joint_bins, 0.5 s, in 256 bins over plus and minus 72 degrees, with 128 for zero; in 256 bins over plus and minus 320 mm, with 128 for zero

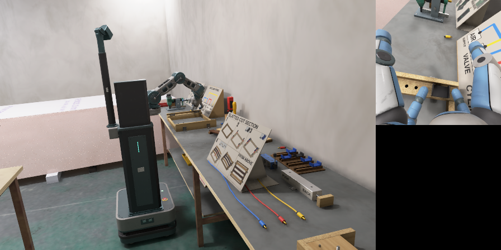R joints 88 -8 52 81 -57 20 77, 407 -588 112, 80 0 -60, -33 -84 -44, 158, tips 0 -119 142, 93 0 158, 0 58 158, -47 0 156. Torso joints 573. Base. Camera -2096 39 597, 95 -21 -25, -23 -97 -7

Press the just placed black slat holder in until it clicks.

126 127 123 144 135 122 129 250 128 128 128 128 128 128 128 128 128 130 128 128 128 128 128 128
